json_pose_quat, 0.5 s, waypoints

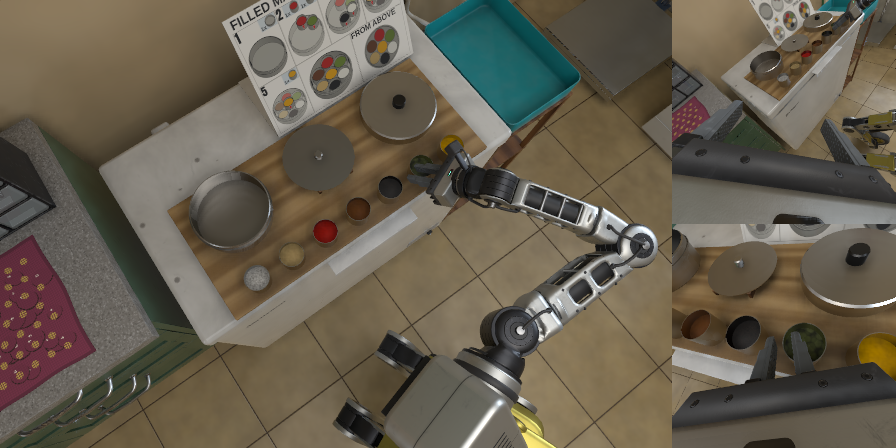R 366 -442 912, 75 0 -67, 0 -100 0, 22. L 352 246 1137, 43 -74 -52, -88 -20 -43, 110. Base. Camera 299 -8 1888, 15 -23 -96, -84 -54 0
{"right": {"position": [0.366, -0.442, 0.912], "rotation": [0.000, -0.913, 0.000, -0.409], "gripper": 0.022}, "left": {"position": [0.352, 0.246, 1.137], "rotation": [0.124, 0.615, -0.620, 0.472], "gripper": 0.110}, "base": [0.000, 0.000, 0.000]}

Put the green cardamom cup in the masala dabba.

{"right": {"position": [0.366, -0.442, 0.911], "gripper": 0.000}}
